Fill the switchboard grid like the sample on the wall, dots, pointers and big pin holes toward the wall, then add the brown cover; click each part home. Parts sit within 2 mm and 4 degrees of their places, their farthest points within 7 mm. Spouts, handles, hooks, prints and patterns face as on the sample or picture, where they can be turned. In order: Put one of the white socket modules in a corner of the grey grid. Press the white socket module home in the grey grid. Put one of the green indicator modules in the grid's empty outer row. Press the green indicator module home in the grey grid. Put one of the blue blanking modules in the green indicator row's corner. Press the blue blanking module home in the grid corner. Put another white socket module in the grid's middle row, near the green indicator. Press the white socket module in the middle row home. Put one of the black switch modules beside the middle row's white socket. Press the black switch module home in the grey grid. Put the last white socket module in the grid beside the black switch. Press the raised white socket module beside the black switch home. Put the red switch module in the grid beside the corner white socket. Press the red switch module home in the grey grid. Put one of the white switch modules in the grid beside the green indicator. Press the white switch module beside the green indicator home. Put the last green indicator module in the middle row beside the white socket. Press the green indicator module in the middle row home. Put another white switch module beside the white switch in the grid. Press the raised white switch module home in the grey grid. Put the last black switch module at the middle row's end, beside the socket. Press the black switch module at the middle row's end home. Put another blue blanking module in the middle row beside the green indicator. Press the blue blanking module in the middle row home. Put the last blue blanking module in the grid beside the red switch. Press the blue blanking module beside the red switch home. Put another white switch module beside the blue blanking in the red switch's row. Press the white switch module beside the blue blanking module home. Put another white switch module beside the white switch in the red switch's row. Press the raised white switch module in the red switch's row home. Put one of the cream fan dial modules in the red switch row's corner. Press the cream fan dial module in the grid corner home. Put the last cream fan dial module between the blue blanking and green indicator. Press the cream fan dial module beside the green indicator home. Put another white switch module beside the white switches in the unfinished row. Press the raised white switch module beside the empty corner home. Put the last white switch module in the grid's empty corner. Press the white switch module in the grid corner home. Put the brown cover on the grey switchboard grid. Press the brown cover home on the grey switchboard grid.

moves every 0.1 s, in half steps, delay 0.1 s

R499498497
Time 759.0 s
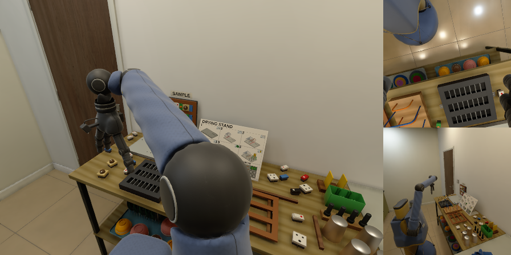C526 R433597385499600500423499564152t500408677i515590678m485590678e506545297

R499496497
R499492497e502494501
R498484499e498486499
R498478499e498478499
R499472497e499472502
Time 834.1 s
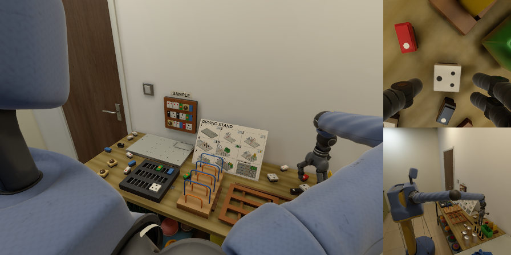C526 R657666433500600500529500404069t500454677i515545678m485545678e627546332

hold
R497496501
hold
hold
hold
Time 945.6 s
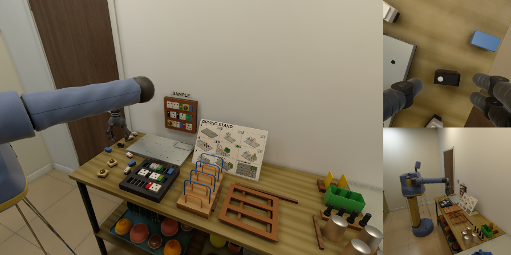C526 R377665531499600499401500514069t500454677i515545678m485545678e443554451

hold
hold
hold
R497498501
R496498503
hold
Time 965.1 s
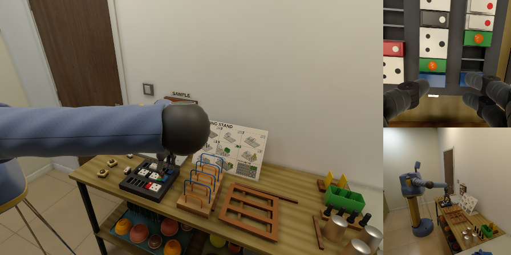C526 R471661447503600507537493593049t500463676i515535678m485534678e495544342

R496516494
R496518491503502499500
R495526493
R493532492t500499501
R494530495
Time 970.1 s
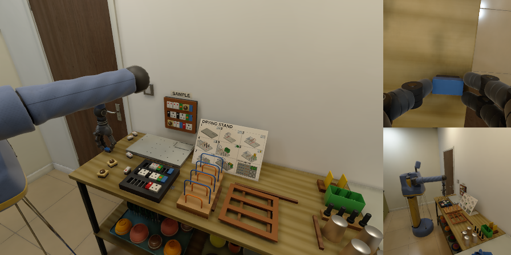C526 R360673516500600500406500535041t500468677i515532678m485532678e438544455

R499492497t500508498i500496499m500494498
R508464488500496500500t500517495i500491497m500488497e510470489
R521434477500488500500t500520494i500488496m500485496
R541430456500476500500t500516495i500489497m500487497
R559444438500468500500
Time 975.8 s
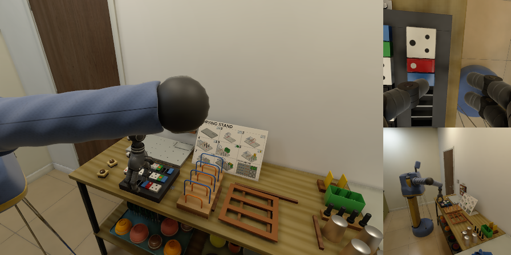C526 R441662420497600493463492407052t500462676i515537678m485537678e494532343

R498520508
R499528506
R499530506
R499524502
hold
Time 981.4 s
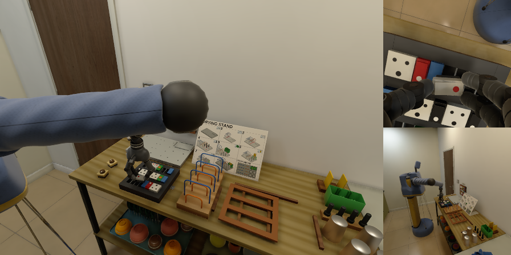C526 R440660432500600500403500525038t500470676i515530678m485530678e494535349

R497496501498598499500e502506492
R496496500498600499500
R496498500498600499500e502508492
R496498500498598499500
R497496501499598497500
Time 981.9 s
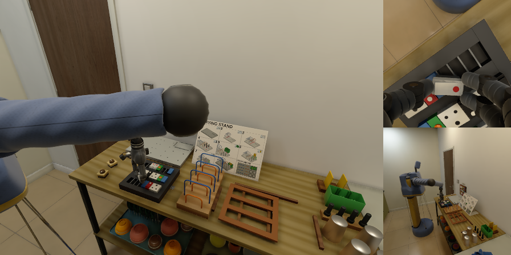C526 R440661432500600500459500591038t500470676i515530678m485530678e494537349

R497498501499598497500e503512490
R498498499498592499500
R498498499500560500500
R497498501500524500500e501498494
R497496501
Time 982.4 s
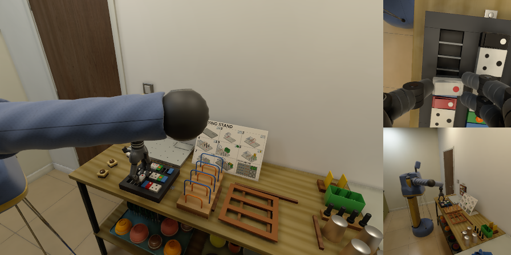C526 R440661432500600500535501594038t500470676i515530678m485530678e494539348

hold
R496498498
R495500497501500498500
R492502498
R492508498503498499500
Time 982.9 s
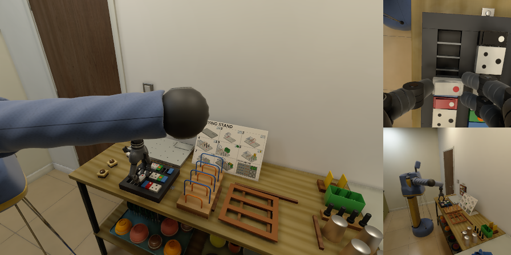C526 R440661432500600500537500593038t500470676i515530678m485530678e494538349

R494514499
R496516498500500500500
R497512501
R497512501
R497514501
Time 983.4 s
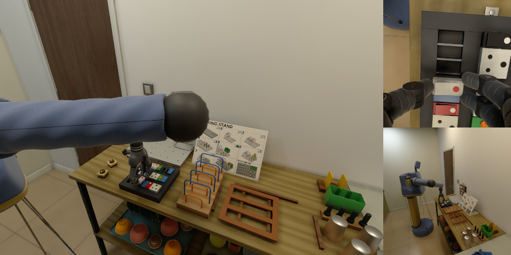C526 R439664432500600500537500593038t500470676i515530678m485530678e495541349

R496522498
R496526498
R496522498
hold
hold
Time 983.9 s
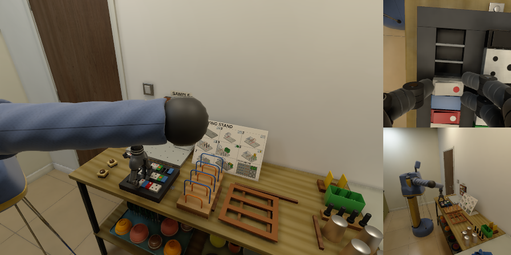C526 R439669432500600501537499593038t500470676i515530678m485530678e495544350

R496502498t500511497i500492498m500492498
R496498498t500501500i500500501m500499500
R496496498t500498500i500501500m500501500
R496488500t500497500i500502500m500502500
R497464501503500499500t500497500i500503500m500503500
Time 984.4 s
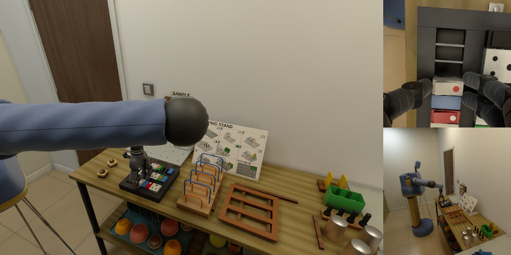C526 R439669432500600501537499593041t500468677i515531678m485532678e495544350

R500440509505500498500t500495500i500505500m500505500e499470475
R514448539509500496500m500504500e497470496
R524472568512500495500e497486519
R517496554
R504508518
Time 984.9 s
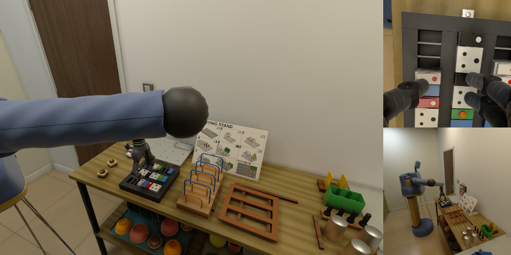C526 R443659441503600507536492593051t500463676i515536678m485537678e494538350

R496516494503500499500
R496522491
R493530492
R494532495
R495522497
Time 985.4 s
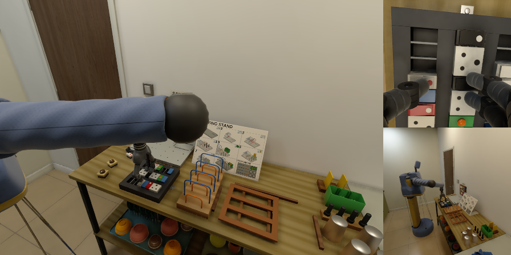C526 R443665441503600508536491593050t500464676i515536678m485537678e495542350

R496520498t500497502
hold
Rt500495503
R496512500t500494503i500501500
R490484506505496498500t500493503
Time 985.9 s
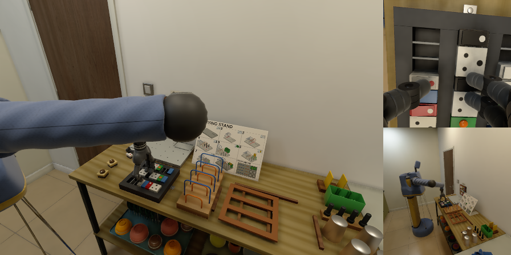C526 R442665440503600506536494593049t500465675i515536678m485537678e495542351

R481454515505488498500t500492503e497474496
R468442533504478497500t500497501e493462530
R457448550502468496500t500501499
R450468562500460496500t500503499
R451486565497460496500
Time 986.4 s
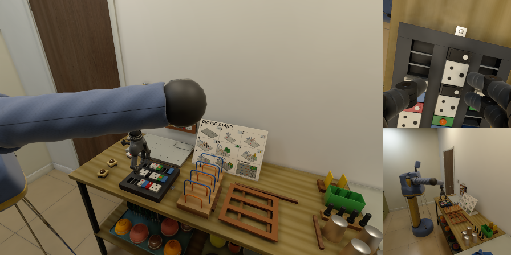C526 R436655448503600508518492598055t500459677i515537678m485537678e493535359

R454492569497460496500e483490586
R454494569499460497500e476488587
R450498567499460497500e475492584
R450498567498460499500e474500581
R450500567498460499500e473500578
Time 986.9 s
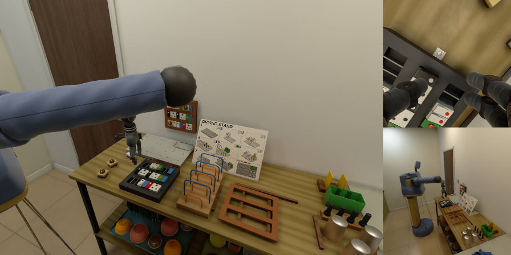C526 R424654466503600507482494598053t500461677i515537678m485537678e488532383

R452502568499462497500
R452504568499462497500
R452504568499460497500
R453506566499460497500e463500573
R453508566499460497500e462498570
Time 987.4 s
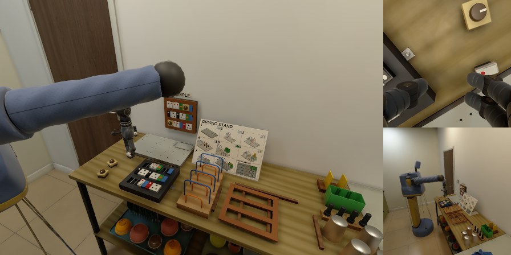C526 R412656484503600505448497586053t500461677i515537678m485537678e479532405

R453514566498460499500e460506569
R455522562498462499500e458514569
R466536550499464497500
R476544535501466498500
R487532516500478500500
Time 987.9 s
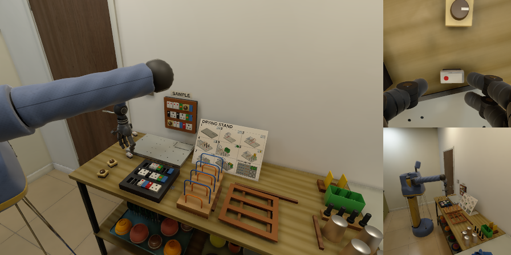C526 R402662499504600504422500563053t500461677i515537678m485537678e468533424

R495510504
R498498499
hold
R497500501
R497514501503502499500
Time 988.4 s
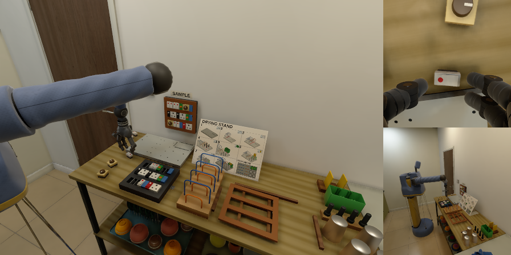C526 R401665501503600504418500558053t500461677i515537678m485537678e466536426

R497530501503504499500
R497536501
R497530501
R497516501500500500500
hold
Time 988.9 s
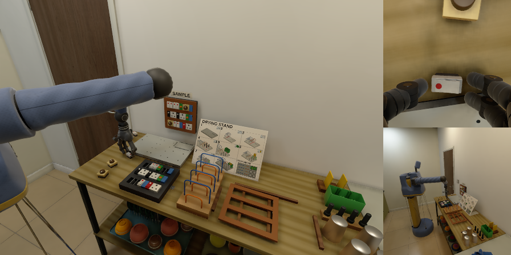C526 R402673501503600505419500559053t500461677i515537678m485537678e466541427

hold
hold
Rt500506500i500495500m500495500
R497500501
Rt500506500i500495500
R496500498t500506500i500495500m500496501
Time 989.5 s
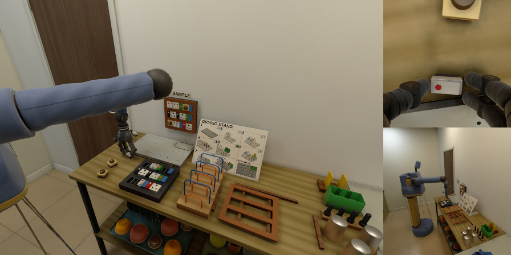C526 R401673501503600505419500559045t500466677i515533678m485533678e466542427

Rt500506500i500495500m500496501
Rt500501500i500499500m500495500
Rt500505498i500496499m500497499
Rt500513496i500490497m500491497
R498494499t500520493i500485496m500487496e501494498
R502466492500494500500t500516495i500488497m500490497e502472492
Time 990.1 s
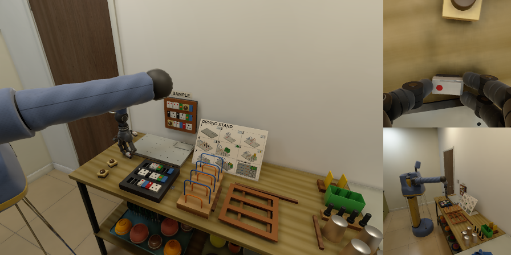C526 R401673501503600505419500559039t500469677i515531678m485530678e466542427

R504436484500488500500t500516495i500487497m500489497
R512432472500476500500t500517495i500486496m500488496
R516450459497466501500t500519494i500485496m500486496
R520466452497460501500t500521493i500483495m500484495
R523474451498458499500
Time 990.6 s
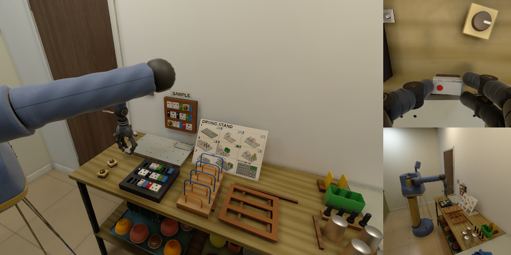C526 R404661494502600505409500542038t500470676i515531678m485530678e470532421

R524480449498458499500e528474449
R523482447497460501500e526476448
R524484445497460501500e529480443
R524486445497460501500e525486446
R524486445500460500500e525486443
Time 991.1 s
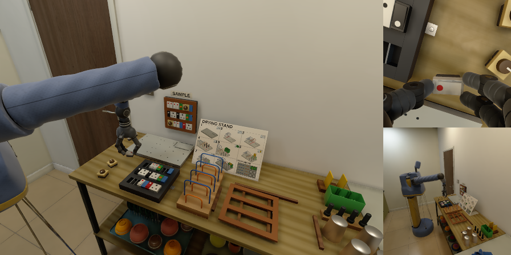C526 R411657480500600504400500506038t500470676i515531678m485530678e476525407

R525488447500460500500
R524492445499460502500
R524490445497460501500
R525490446500460500500
R524492445500460500500
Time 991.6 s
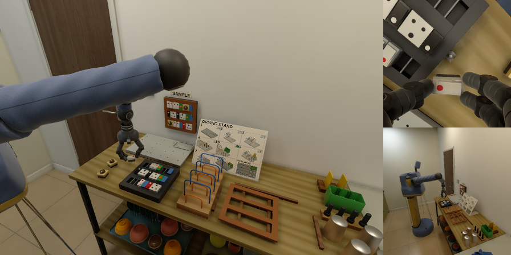C526 R418654466499600504405500470038t500470676i515531678m485530678e483522392

R524494445499460502500e519492436
R524492445499460502500
R525492446500460500500
R524496445500460500500
R523496447500460500500
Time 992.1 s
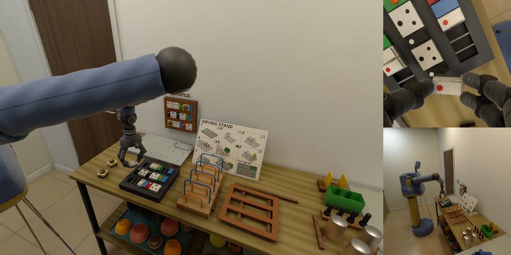C526 R425653451497600503422500437038t500470676i515531678m485530678e487520375

R524498445502460501500e513502430
R525502446502460501500e512502428
R522506448501460503500e516528425
R518522455499460502500e519556436
R514532469500462500500
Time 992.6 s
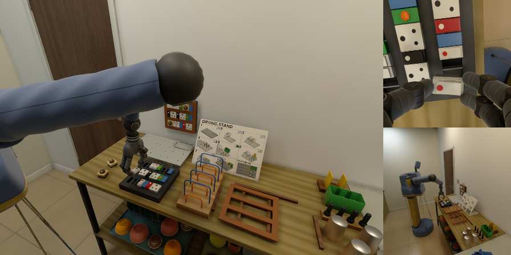C526 R432655438495600503450500414038t500470676i515531678m485530678e491521357

R506524483501476498500
hold
hold
R496498500500500500500
hold
